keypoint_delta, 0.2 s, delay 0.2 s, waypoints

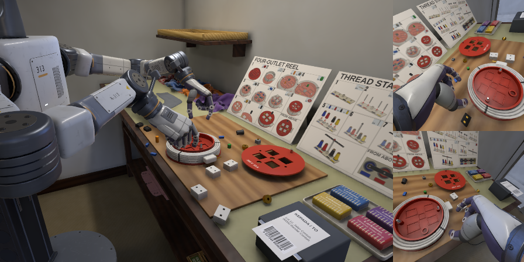R -39 330 685, 11 92 39, 94 2 -33, 29, tips 15 13 125, 21 80 126, 6 34 76, -9 33 67, -19 35 61. L 14 325 907, -6 94 -34, -99 -1 14, 27, tips 15 -14 125, 21 -77 125, 6 -34 76, -9 -32 67, -20 -34 61. Base. Camera 1225, 0 39 92, 100 0 0

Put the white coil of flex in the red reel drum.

R500499500496500501505500498t500499500i499500500m500500500r500500500l501500501 L501499499504500501495500503t500500500i500500500m500500500r500501501l501500501 B500500500
